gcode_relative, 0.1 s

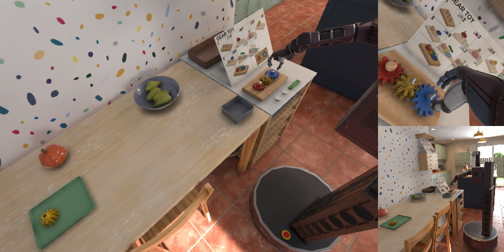R 569 -219 107, 0 0 -100, 99 13 0, 34, tips 13 17 104, 20 63 106, 5 63 105, -8 33 55, -18 33 50. Base. Camera 54 605 809, 54 -25 -81, -55 -83 -11

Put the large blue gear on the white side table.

G91 G1 X0.1 Y-0.2 Z-8.8 A0.0 B0.0 C0.0 S30.7
M100 (thumb) -0.5 -3.4 0.5
M100 (index) 0.5 2.0 0.4
M100 (ring) -1.0 -0.5 1.0
